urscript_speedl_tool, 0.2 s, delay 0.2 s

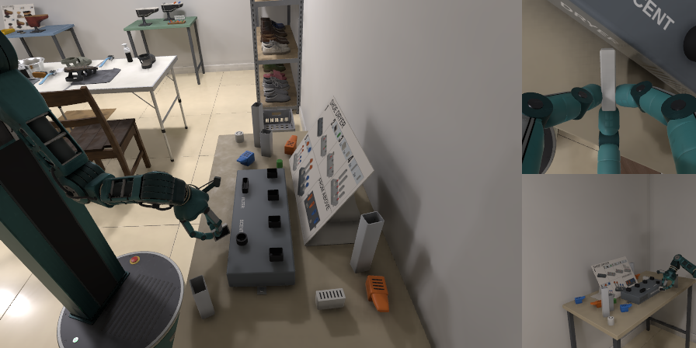R -172 631 539, 36 93 -5, 7 -8 -99, 9, tips 0 -14 152, 12 7 152, -10 6 152. Base. Camera 689, -3 62 78, 100 6 0

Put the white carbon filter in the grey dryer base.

speedl(in_tool([0.028, -0.030, -0.008, -0.19, 0.26, -0.89]), a=5)
rq_move(255)
set_thumb([0.000, 0.000, 0.000])
set_index([0.000, 0.000, 0.000])
set_middle([0.000, 0.000, 0.000])
set_base([0.000, 0.000, 0.00])
